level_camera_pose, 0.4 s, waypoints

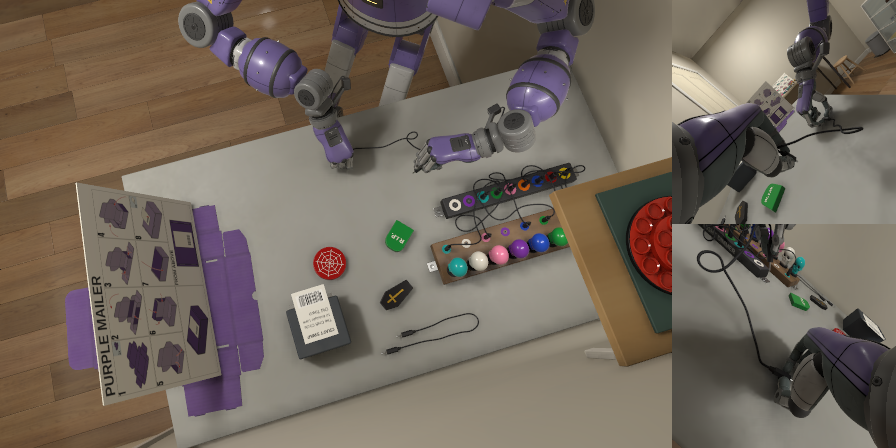R 19 1185 457, 0 100 0, 46 0 -89, 0, tips 18 35 106, 18 57 108, 7 44 68, -10 41 61. L 207 1081 397, -43 88 -22, 90 44 3, 0, tips 16 -36 124, 16 -56 125, 7 -45 63, -11 -43 56. Base. Camera 1181, 1 97 23, 100 -1 0
R505796364500600500546500411000t500500500i500500500m500500500r500500500 L552770349457588478590544503000t500500500i500500500m500500500r500500500 B500500500

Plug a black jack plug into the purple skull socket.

R506787363500600500545500411000t500505498i501495498m500500501r500501500 L557770347465591478591539515001t502483494i503515494m500500501
